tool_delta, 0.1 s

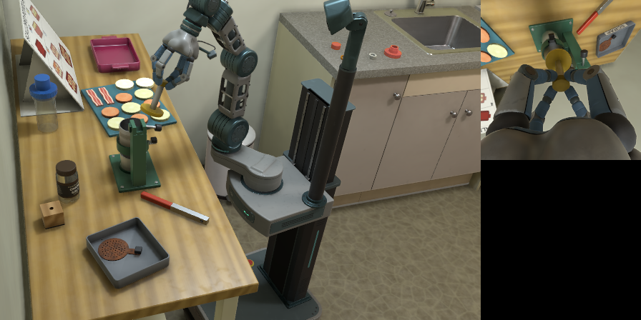R -140 804 1423, -39 85 -35, -40 -50 -76, 26, tips 0 -22 157, 22 0 158, 0 23 157, -23 0 157. Base. Camera 2173, 7 60 80, 99 -11 0

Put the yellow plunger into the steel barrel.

R479525531512500505485t500524487i464500476m500467479r535500478 B500500500
